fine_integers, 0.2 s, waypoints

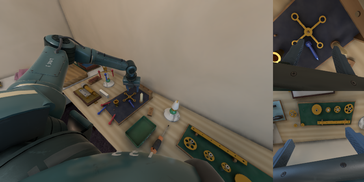R 364 -314 459, 0 0 -100, 0 100 0, 110. L 522 345 124, 19 8 -98, 40 -92 0, 61. Base. Head 32 42. Camera 100 45 576, 63 40 -67, 54 -84 0
36352,-31374,45878,19,31406,-1,11000,52174,34485,12421,-30210,-6327,-3182,6094,0,0,0,5653,7327

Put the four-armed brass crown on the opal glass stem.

36351,-31381,45845,19,31409,-9,11000,52154,37261,9534,-29829,-8020,-2161,6094,15,0,2,5648,7326
